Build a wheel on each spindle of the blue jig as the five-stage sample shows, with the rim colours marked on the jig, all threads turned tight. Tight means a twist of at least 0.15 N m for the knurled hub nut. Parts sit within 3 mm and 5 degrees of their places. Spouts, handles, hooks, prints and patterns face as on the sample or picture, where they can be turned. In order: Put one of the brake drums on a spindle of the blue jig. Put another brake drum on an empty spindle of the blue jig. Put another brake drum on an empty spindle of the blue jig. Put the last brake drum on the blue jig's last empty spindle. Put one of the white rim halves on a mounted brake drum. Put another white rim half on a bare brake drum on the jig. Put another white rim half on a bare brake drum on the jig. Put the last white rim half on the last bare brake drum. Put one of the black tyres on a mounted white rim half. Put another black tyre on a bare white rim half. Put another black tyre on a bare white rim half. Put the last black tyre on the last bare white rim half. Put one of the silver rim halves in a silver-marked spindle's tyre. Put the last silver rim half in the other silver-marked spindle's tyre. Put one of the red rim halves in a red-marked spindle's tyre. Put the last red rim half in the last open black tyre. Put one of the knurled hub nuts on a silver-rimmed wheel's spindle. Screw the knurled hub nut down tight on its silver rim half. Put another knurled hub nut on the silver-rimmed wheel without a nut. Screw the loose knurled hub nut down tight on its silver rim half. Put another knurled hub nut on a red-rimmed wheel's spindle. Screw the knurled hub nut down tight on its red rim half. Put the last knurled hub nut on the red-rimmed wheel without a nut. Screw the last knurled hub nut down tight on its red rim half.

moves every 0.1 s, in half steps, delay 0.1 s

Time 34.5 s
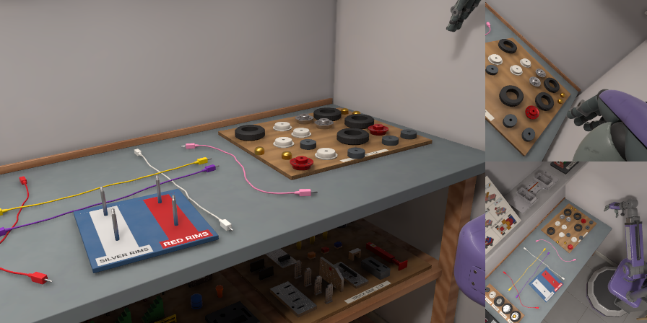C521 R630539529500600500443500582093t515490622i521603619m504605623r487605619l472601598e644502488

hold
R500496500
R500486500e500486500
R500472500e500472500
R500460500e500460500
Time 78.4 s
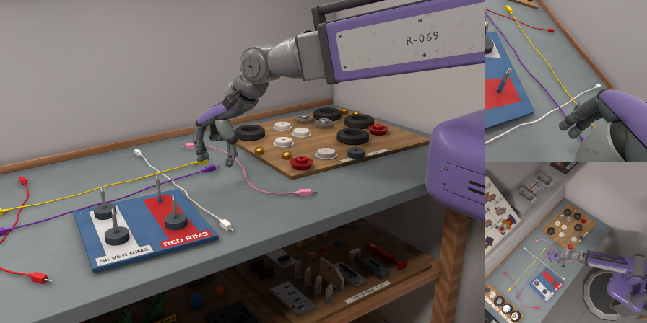C521 R487595490500600499417500555052t515514622i524581623m506581623r491532578l482532570e531539461

R583498579501484498500
R584498573500484500500
R591498570502484501500
R594498565503484499500
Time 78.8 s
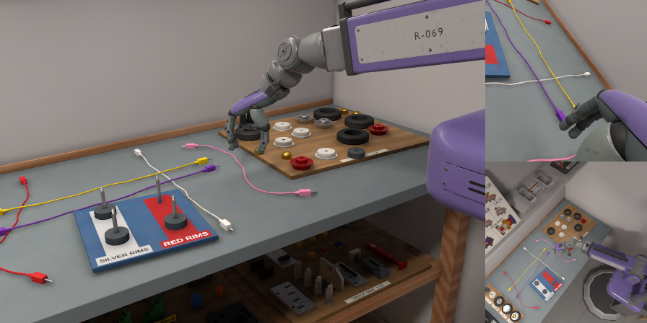C521 R504594506499600499411500545052t515514622i524581623m506581623r491532578l482532570e545539477

R598498558501484498500
R601498550501484498500
R604498545501484498500
R607500540501484498500
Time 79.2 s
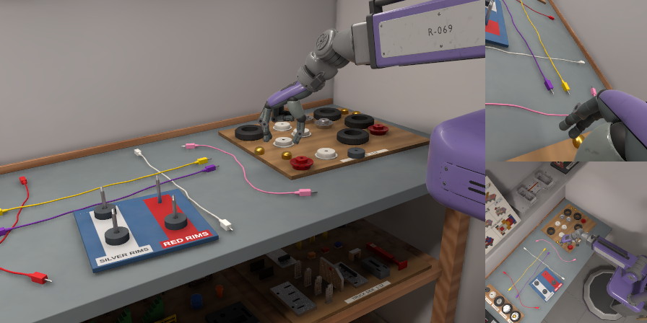C521 R525594518499600500406499535052t515514622i524581623m506581623r491532578l482532570e562539489

R609500536500484500500
R609500529498486499500
R612502524499486497500
R607508517499486497500
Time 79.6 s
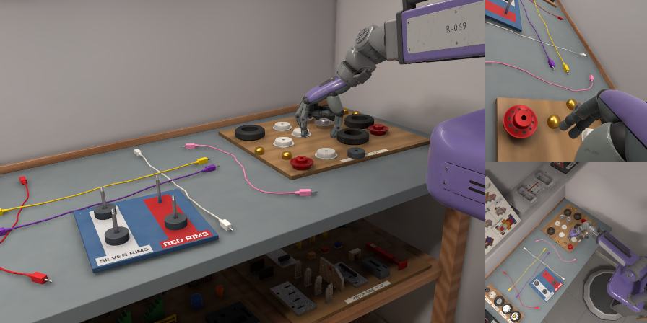C521 R545594524499600500403499525052t515514622i524581623m506581623r491532578l482532570e580539498

R601516511501486498500
R578522506501490498500
R550526503499494497500
R523522500
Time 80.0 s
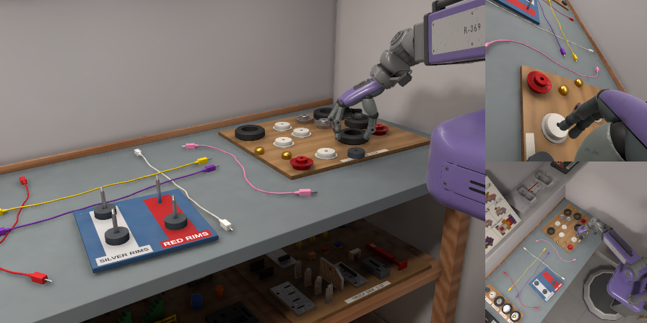C521 R566598527499600500401499516052t515514622i524581623m506581623r491532578l482532570e597541502

hold
R501502498
hold
hold
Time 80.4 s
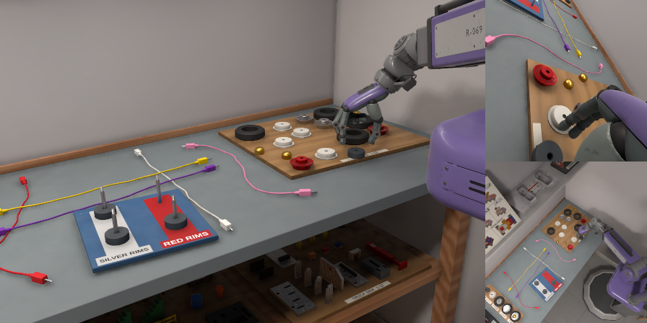C521 R568600527500600500401500515052t515514622i524581623m506581623r491532578l482532570e599544503

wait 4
R498508499
R497518501
R499526502
R500528500t500501500i500499500m500498500
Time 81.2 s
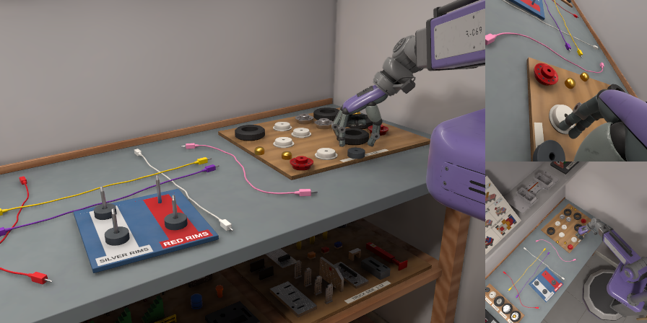C521 R567602527500600500401500515052t515514622i524581623m506581623r491532578l482532570e598545503

R501524498t500505500i500496500m500495500
R501516498t500508500i500493500m500495500
R501510498t500509500i500496500m500495500
Ri500495500m500495500
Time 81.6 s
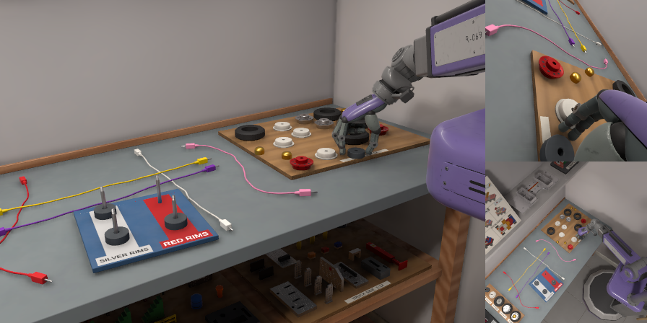C521 R567607527500600500401500515043t515518622i524577623m506576623r491532578l482532570e598549503

Rt500499499m500498499
Rt501513496i499490499m500491497r500499497l501500498
Rt503528489i498483496m500484494r500499496l501499496
Rt504533487i498482496m500483494r500499496l502499496
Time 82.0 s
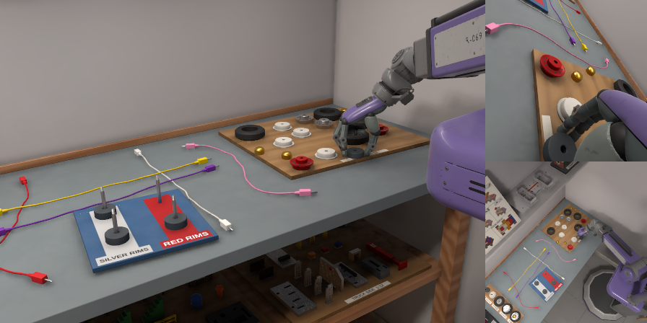C521 R567608527500600500401500515035t515522621i524572623m506572622r491531578l482532569e598550503

R500494500t503528490i498485497m500485496r500499496l502499496
R500478500t502520494i499487498m500487497r500499496l502500496
R495460497t501517495i499488498m500488497r500499496l501499496
R476442490t501513497i499491499m500491498r500499496l500499496
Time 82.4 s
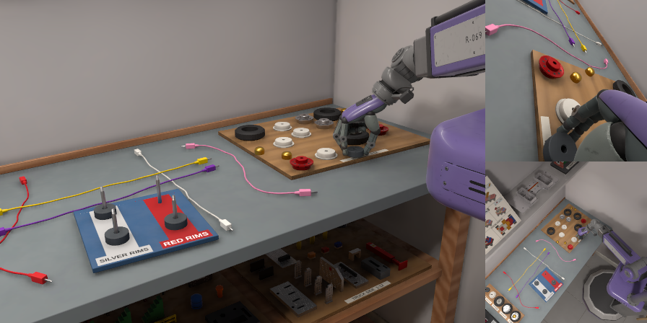C521 R567606527500600500401500515033t515523621i524571623m506572623r492530573l484531564e598548503

R455432482t501509498i499494499m499494498r500499496l500500497
R429442470t501508498i499496499m499495498r500499496l500500498
R412460464500502500500t501507499i499497499m500496499r500499496l500501498
R403480459r500500496
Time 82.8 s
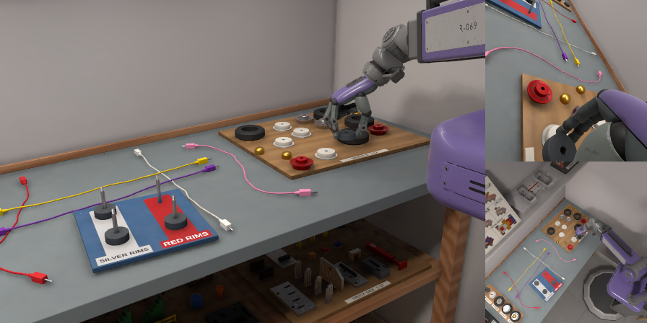C521 R558594524500600500401500515034t515521622i524570623m506571623r492529569l483530559e591538499

R400490457501502503500t501514497i499494499m500494499
R401494455501502503500t501519495i499491499m500491498r500500497
R400494453m500491497r500500497
R400494453499502502500i499490498m500490497l501500500
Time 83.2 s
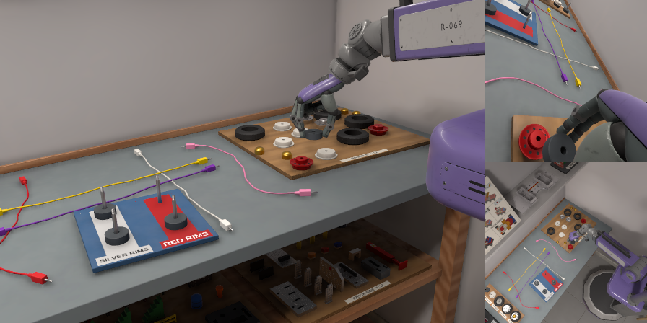C521 R538591515501600500401501517034t515522622i524570623m506571623r492529566l483531557e574536491

R400494453t501514497i499492499m499491498
R401494451501502503500t501512497i499493499m499493498
R402494449501502503500t501510498i499494499
R403494448499504502500t501508498i499495499m500495498
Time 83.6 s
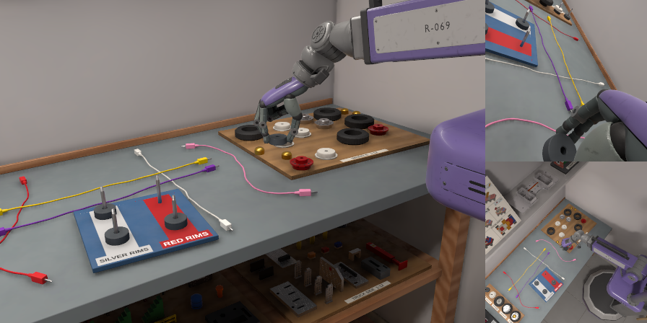C521 R517590505501600500402501518034t515521622i524570623m506571623r492528564l483531557e558535483

R403494448t501507499i500496500m500496499l500500501
R404494446t501507499r499501499l500500502
R404494446501502503500t501510498
R405494444t500507499i499496499l501500502
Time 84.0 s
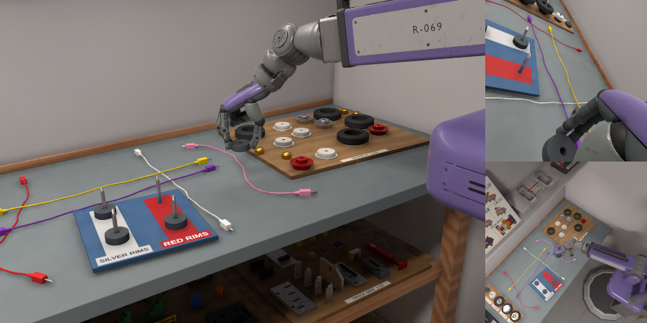C521 R499589496501600500402501520035t515520622i524570623m506571623r492528564l483531557e541534475

R406492442499502502500t500505499i499497499r500501501l501500503
R407492441499502502500t500504499m500497499r500500502l501500504
R409494442t500504499r500500503l501500505
R417498444500502500500t500508499m500496499
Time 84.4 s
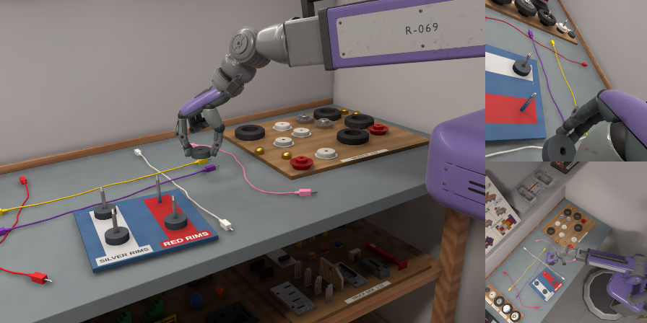C521 R476588482500600500402500522035t515520622i524570623m506570623r492529567l483531559e524534466

R425500450t501513498i500495500m500495499r500500499l500500502
R444502461499502502500t501514497i499495499r500500496l501500499
R466504475t501509498i499495499l501500497
R486504489t500506499i499496499m500496499r500500496
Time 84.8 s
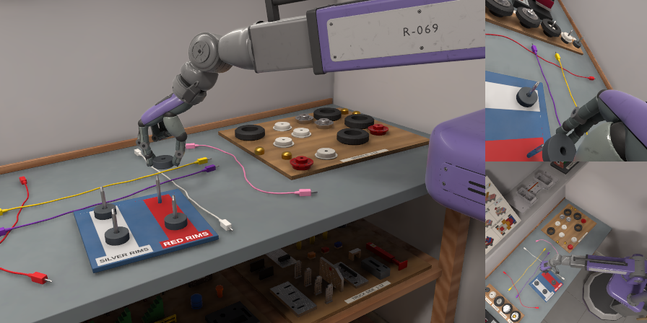C521 R460588472501600500403501523034t515521622i524570623m506571623r492529569l483531561e509534458

Rt500504500i500497500r500500498l500500501
R503498499t500504499r499500501l500500503
Rt500505499r499500502l500501504
hold
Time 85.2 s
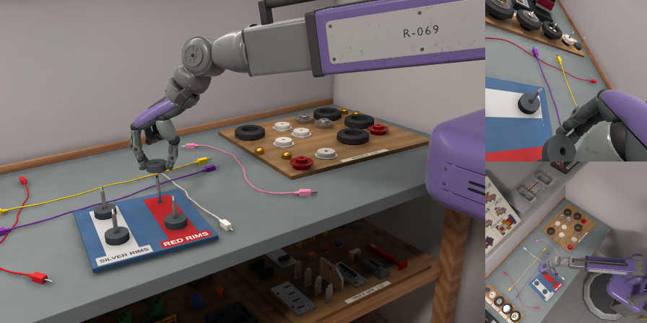C521 R458589471500600499403500523035t515520622i524570623m506571623r492529567l483530559e508535457

Rt500504499m501497499r500500501l501500503
Rr500501502l501500503
R503498502t500503499m500498499r500501502l501500504
Ri500499499r500501502
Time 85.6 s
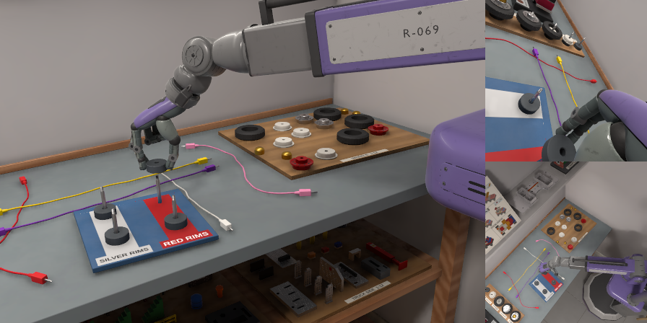C521 R458589471500600499403500523036t515519622i524569623m507570623r492530571l483531563e508535457

Rt501505499i499498499l500501503
R503496499t501507499m500497499r500500499l500501501
Rt501512498i499496500m500495499r500499497l501500499
R500504500t501517496i499494499m500494498r500499496l501500497
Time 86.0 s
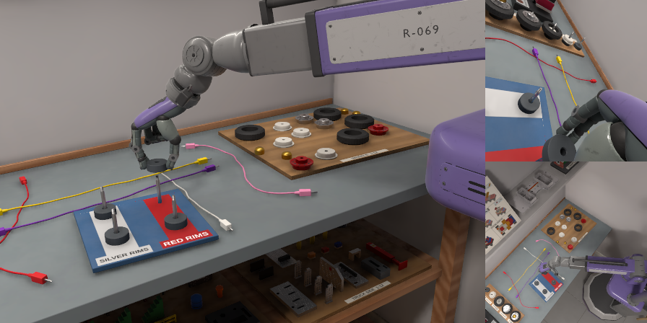C521 R458589471500600499403500523035t515519622i524570623m506570623r492531573l482531565e508535457

R497514501t501517496i499493499m500493498r500499496l501500496
R497522501t501513497m500493498r500499496l501500496
R500524500t501510498i500494499m500494498r500499496l501500496
R503526499t501509498i500495499r500499496
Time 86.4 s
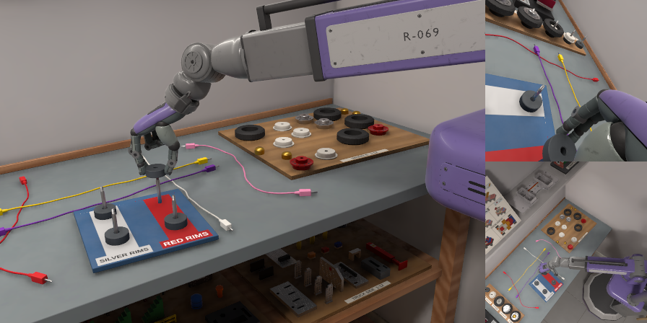C521 R457593471500600499403500523034t515521622i524570623m506571623r492529568l483531560e507537457

R503528499m500495499r500500496l501500498
R502536501t500509499
R502546501t500510498r499500497
R503548499t500506499i500498500m500498499r500500499
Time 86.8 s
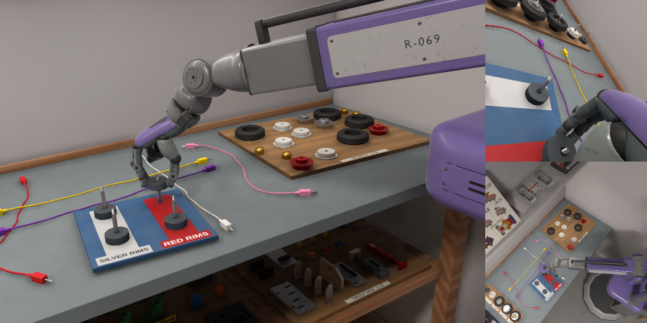C521 R457600471500600499403500523035t515520622i524569623m506570623r492529565l483531557e507543457

R503538499t500501500i500501500m500500499r500500501l500500501
R502524501t500499500m500501500
R502508501i500501500
Rt500499499i500501500m500501500
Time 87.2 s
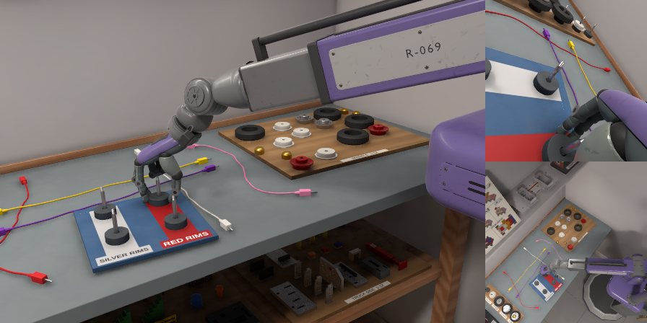C521 R457607471500600499403500523037t515518622i524571623m506572623r493529566l483531558e507550457

Ri500502500m500502500
Rt500496500i500505500m500505500
Rt500494500i500509500m500509500r499501506l500501504
Rl500501506
Rt500499500i499505500l500501509
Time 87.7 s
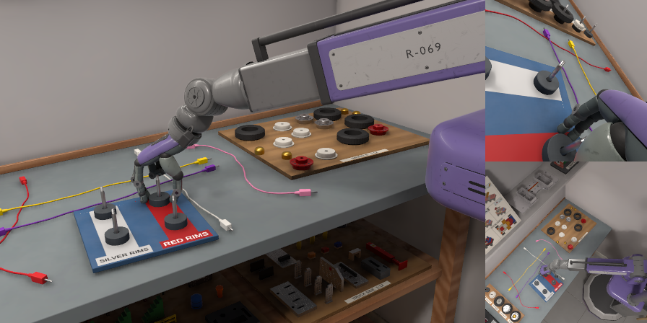C521 R457607471500600500403500523047t515515622i524576623m506577623r492529567l483531559e507550457

Rr500501503
R502488501t500499500i500503500m500502500r500501503l499501504
R503468502i500502500r500501503
R516450517502502501500r500501503l500501502
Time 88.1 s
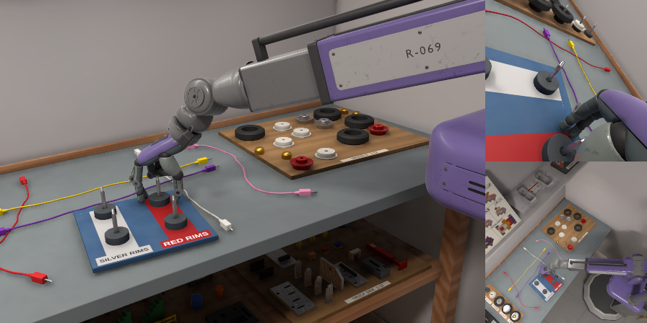C521 R457607471500600499403500523053t515513622i524582623m506582623r492530574l482532567e507550457

R535438538502506501500
R552448560500510500500l500500503
R567468579500512500500
R574488585500512500500l500500501
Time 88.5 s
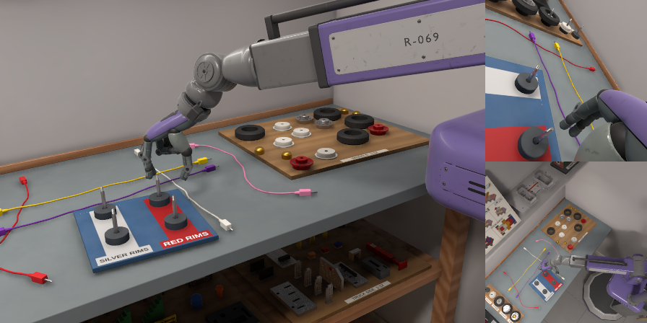C521 R464596478500600500404500527055t515512622i524583623m506583623r492531577l482533569e512541462

R577494589500514500500l500500501
R577496589500514500500
R577498589501514498500
R577498589501514498500
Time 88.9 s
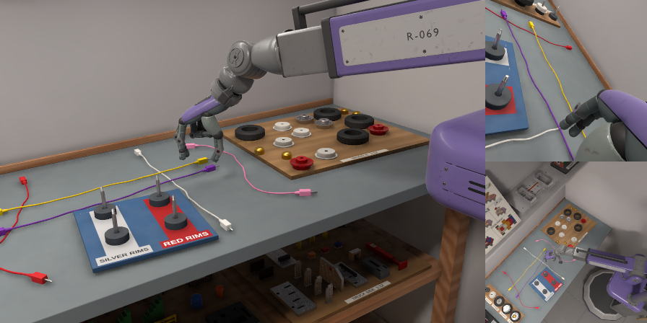C521 R479595496499600499407500536056t515512622i524583623m506583623r492531578l481532570e525539474

R577498589501514498500
R577496589501514498500
R575496588502514501500
R576498591502514501500
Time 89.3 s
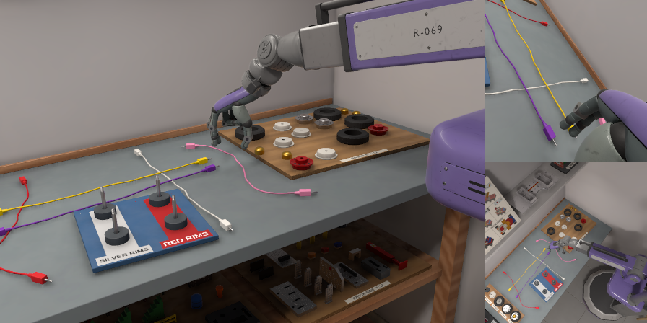C521 R493595512500600499410500544056t515512622i524583623m506583623r492531578l481532570e537539487

R577498589501514498500
R575498588501514498500
R577500589501514498500
R573506584501512498500
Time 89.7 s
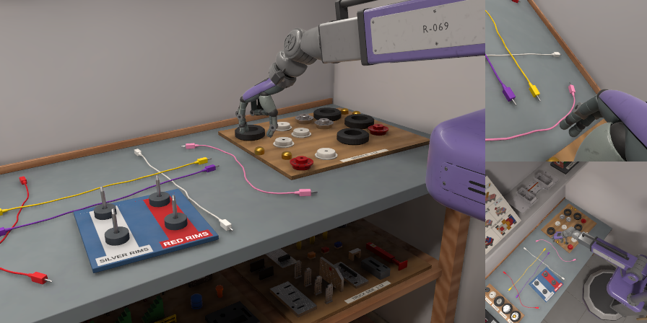C521 R510594533500600500416500554056t515512622i524583623m506583623r492531578l481532570e549539501

R568514580501512498500
R555522564500510500500
R534528540502506501500
R517522518503504499500
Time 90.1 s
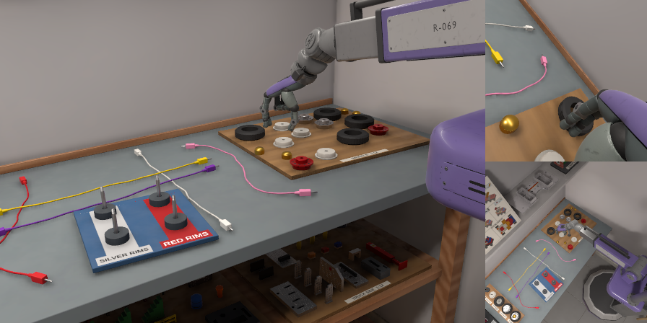C521 R524597550500600499420500560056t515512622i524583623m506583623r492531578l481532570e559542514

hold
hold
hold
hold
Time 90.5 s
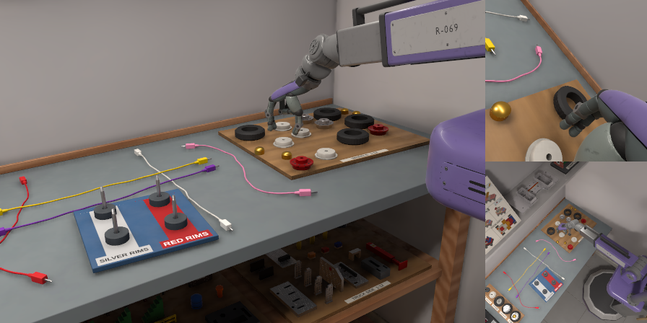C521 R526600552500600500421500562056t515512622i524583623m506583623r492531578l481532570e560544515

hold
R499500497
hold
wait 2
R502506501
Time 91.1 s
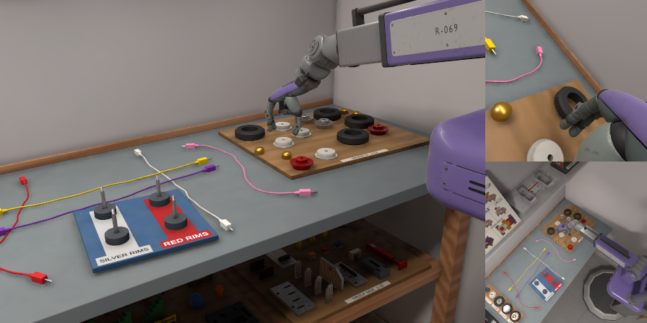C521 R526600552500600500421500562056t515512622i524583623m506583623r492531578l481532570e560545515

R502516501
R503524499
R503526499i500499500m500498500
R503524499t500504500i500495500m500495500
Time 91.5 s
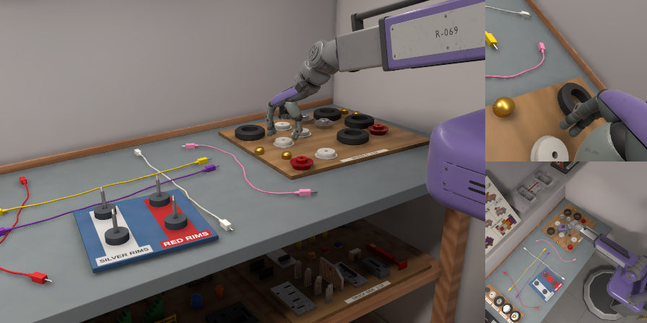C521 R526604552500600500421500562055t515512622i524583623m506583623r492531578l481532570e560547515

R501518498t500507500i500492500m500495500
R500508500t500510500i500496500m500495500
Ri500495500m500495500
Rt500499500i500497500m500498500l501500500
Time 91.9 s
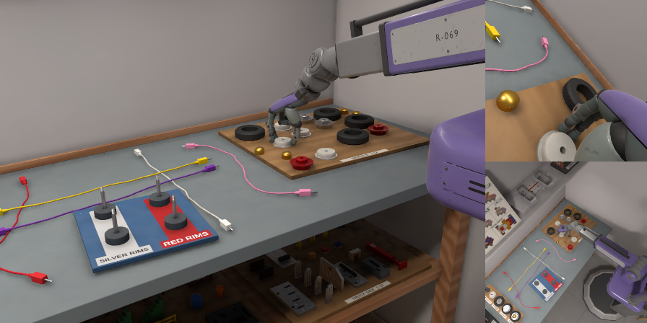C521 R526608552500600500421500562042t515520622i524576623m506577623r492531578l481532570e560551516

Rt501515496i499489498m500490497r500499497l501500498
R503498499t503532488i498481496m499482494r500499496l502499496
Rt505539483i498479495m499480492r500499496
Rt504535486i498481496m499482494r500499496l502499496
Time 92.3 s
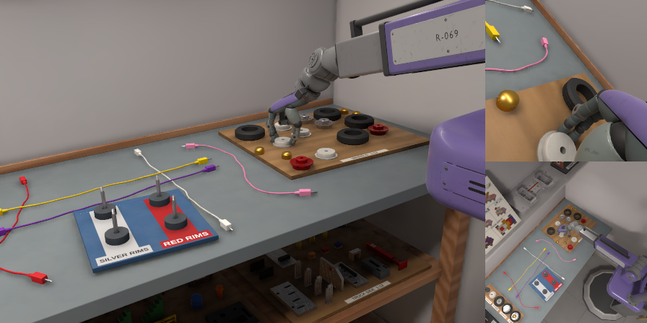C521 R526608552500600500421500562037t515521621i524573623m506574622r492531575l482532567e560551516

Rt504533487i498479496m500480494r500499496l501499496
R501488498t503526491i498482497m500484495r500499496l501499496
R499468497t503520494i498485498m500487496r500499496l501500496
R491446485500498500500t502514496i499490498m500490497r500499496l501500496
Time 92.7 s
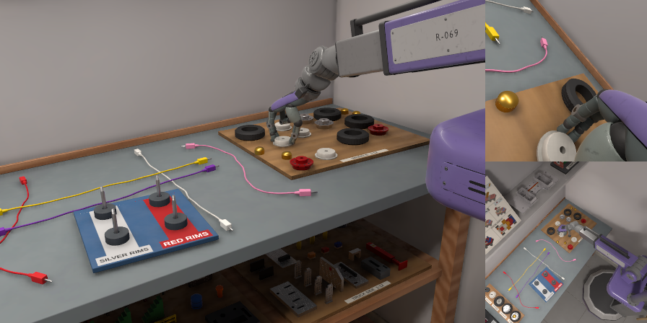C521 R526606552500600500421500562037t515521621i524573623m506573623r492529571l483530562e560550516

R478432463t502510498i499492499m500493498r500499496
R461434441499496502500t501507499i499494499m500495499r500499496l500500498
R449454422500494500500t501506499i499496499m500497499r499500496
R439474411500494500500t501509498l500501499
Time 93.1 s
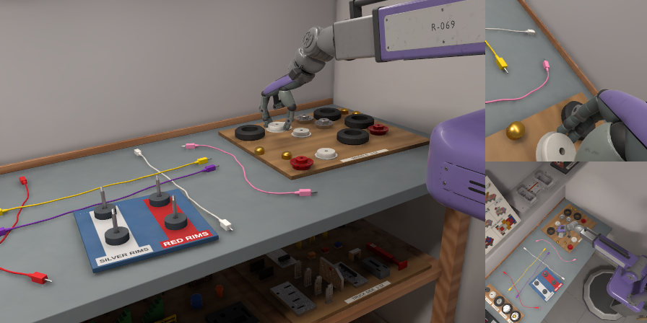C521 R520594543500600500420500560039t515519622i524572623m506572623r492528566l483530558e557540509

R436486405500494500500t502514497i499494499m500495499
R435492404499494502500t502520495i499490499m500492498r500501498
R438494406499494502500t502525493i499487498m500489497
R436494405497494501500t502524493
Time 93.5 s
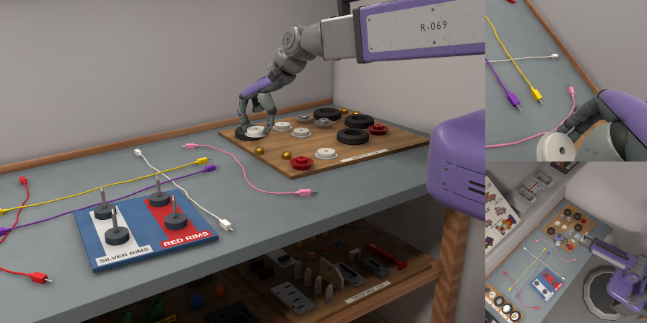C521 R506591524500600501418500557038t515520621i524573623m506573623r492529565l483531557e547536493

R436494405497494501500t502521494m500488497r500500498l501500500
R436494405499494502500t502519495i498488498m500489497
R436494405500494500500t502517496i498489498m499490497
R436494405500494500500t502515497i499490499m499491498
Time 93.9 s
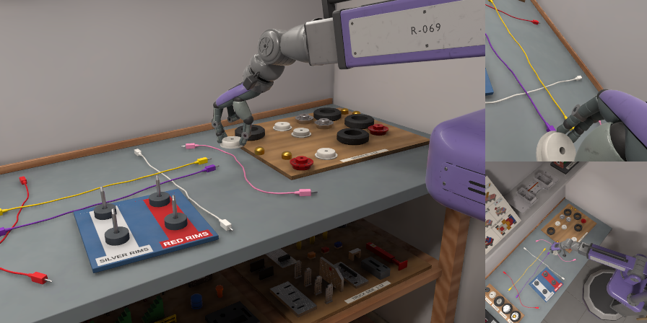C521 R494590506500600500416500554037t515520621i524573623m507573623r492529564l483531557e537535477

R436494405499494502500t502513497i499491499m500493498
R439494408499494502500t502512497i499492499
R438492406499494502500t501511498i499494499m500495499
R438492406499492502500t501509498m500496499
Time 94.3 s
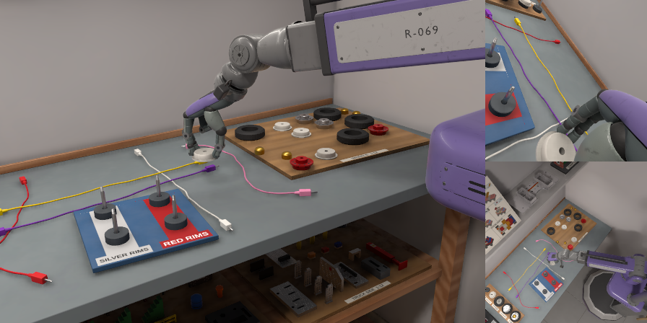C521 R479589484500600501413500550038t515519622i524572623m506572623r492529564l483531556e526535461

R436494405t501508499
R437494407497494501500
R437492407497494501500t501512498
R437492407499494502500t501514497m500495499
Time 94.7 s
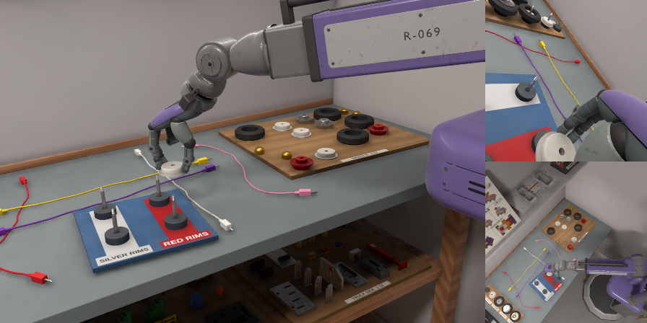C521 R465588464500600500411500546039t515518622i524572623m506572623r492529564l483531556e515534446

R438494406499494502500t501515497i499493499
R441496410500492500500t501513497
R443498413t501511498
R452502429499496502500
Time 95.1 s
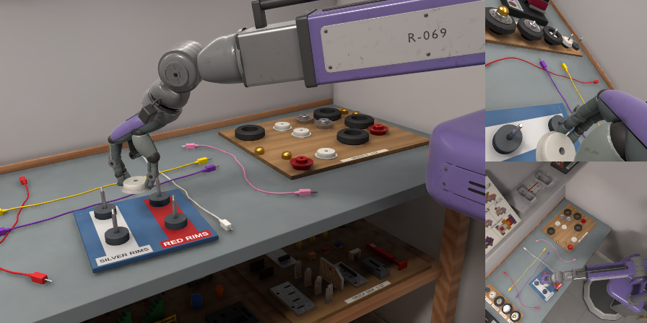C521 R451588445500600501409500542038t515519622i523573623m506573623r492529564l483531556e504533432

R468506452499496502500
R483506473t500510498i500494499
R495502490
hold
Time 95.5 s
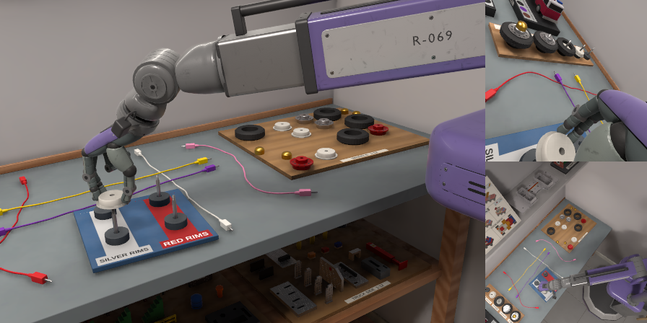C521 R445589436500600501408500540038t515519622i524572623m506572623r492529564l483531556e497534423

Rt501512498
Rt501513497
Ri499493499
hold
R503498502
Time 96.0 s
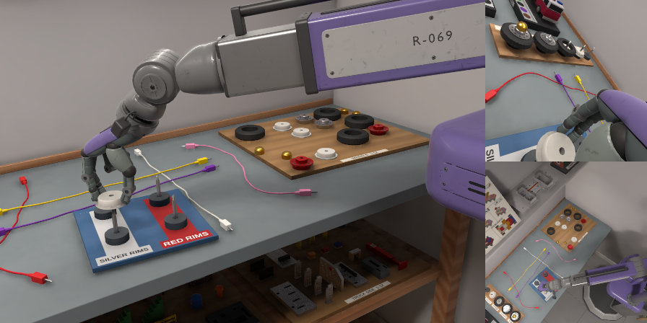C521 R445589436500600500408500540038t515519622i524573623m506573623r492529564l483531556e497535423

Rt502512498
hold
hold
R500508500
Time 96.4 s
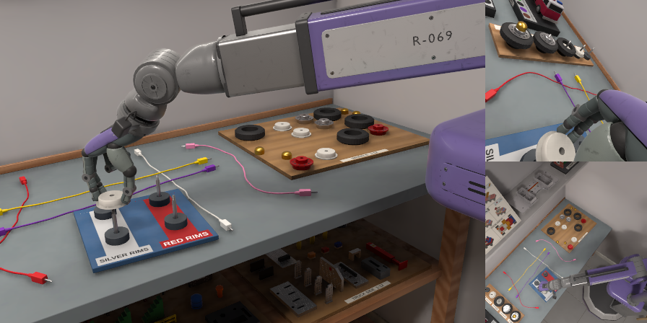C521 R445589436500600500408500540038t515519622i524573623m506572623r492529564l483531556e497535424

R499516502503500499500
R499522502
R502520501
R502522501
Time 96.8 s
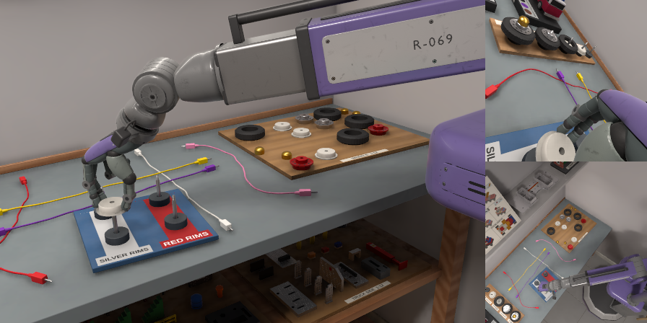C521 R445593436500600501408500540038t515519622i524573623m506572623r492529564l483531556e496537423

R502524501
R502530501
R503534499t501509499i499495500m500496499
R503532499t500503500i500498500m500499500r500500499
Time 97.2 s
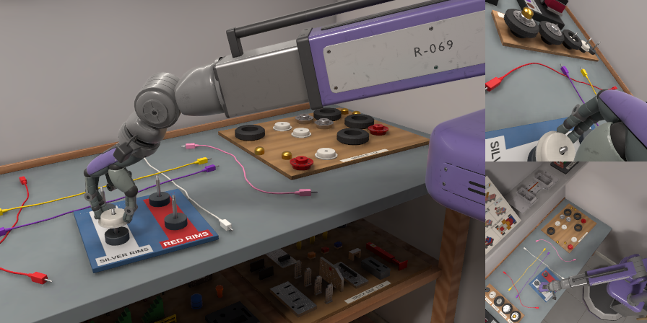C521 R445599436500600502408500540038t515519622i524573623m506572623r492529564l483531556e496542423

R502524501t500499500i500500499m500501500r500500499
R502512501i500501500r499500500
Rt500499500i500501500m500501500r499500500
Ri500501500m500501500r500500499
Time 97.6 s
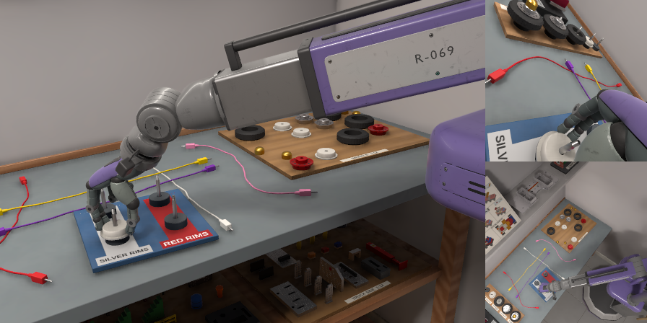C521 R445603436500600502408500540041t515517622i524574623m506574623r492529564l483531556e496547423

Rt500497500i500503500m500503500r500500499
Rt500494500i500507500m500508500r500500503l500499504
Ri500507500m500508500r499501506l500500505
Rt500497500l500501509
Rl500501505
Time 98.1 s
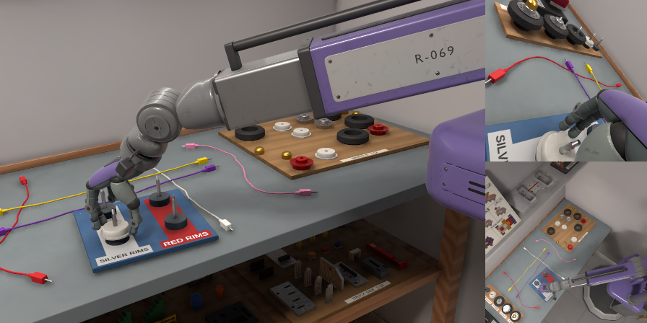C521 R445603436500600502408500540054t515512622i524581623m507582623r492529569l482531560e496547423

R502496501r500501503l500500506
R502480501497500501500r500501503l500500505
R503460502r500501503
R511438516r500501503
